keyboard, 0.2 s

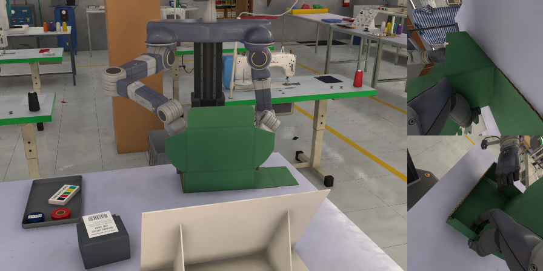R -72 692 1416, -31 95 -9, 94 32 14, 17, tips 15 32 124, 24 64 124, 6 63 124, -10 44 56, -22 42 51. L 167 693 1417, 12 52 -85, 99 0 15, 0, tips 18 -40 106, 20 -53 108, 6 -45 63, -10 -43 56, -22 -42 51. Base. Camera 732, 0 36 93, 100 0 0

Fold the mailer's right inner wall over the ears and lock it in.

R> d1 f4 w1 k1 j4 z2 thumb 0 -1 0 index 0 1 0 middle 0 1 0
